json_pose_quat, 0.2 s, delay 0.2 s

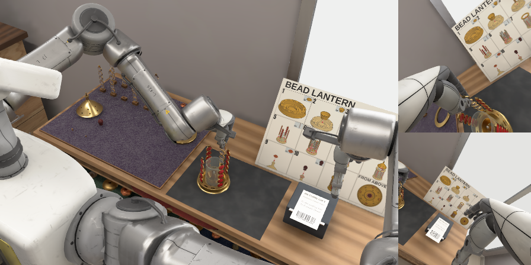R 474 -500 322, 0 0 -100, 100 0 0, 104, tips 9 -10 133, 25 112 135, 6 113 135, -11 113 131. L 606 -156 138, 6 1 -100, -100 -3 -6, 0, tips 17 -42 134, 18 -58 135, 7 -48 68, -11 -47 60. Base. Camera -176 -509 939, 65 37 -67, 50 -86 2
{"right": {"position": [0.474, -0.500, 0.322], "rotation": [0.002, -0.708, -0.706, 0.002], "gripper": 0.104, "thumb": [0.009, -0.010, 0.133], "index": [0.025, 0.112, 0.135], "middle": [0.006, 0.113, 0.135], "ring": [-0.011, 0.113, 0.131]}, "left": {"position": [0.606, -0.156, 0.138], "rotation": [0.027, -0.716, 0.697, -0.019], "gripper": 0.000, "thumb": [0.017, -0.042, 0.134], "index": [0.018, -0.058, 0.135], "middle": [0.007, -0.048, 0.068], "ring": [-0.011, -0.047, 0.060]}, "base": [0.000, 0.000, 0.000]}

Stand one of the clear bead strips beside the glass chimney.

{"right": {"middle": [0.007, 0.113, 0.135]}, "left": {"position": [0.606, -0.155, 0.132], "rotation": [0.026, -0.716, 0.697, -0.019], "thumb": [0.019, -0.065, 0.124], "index": [0.022, -0.035, 0.124], "ring": [-0.011, -0.046, 0.061]}}
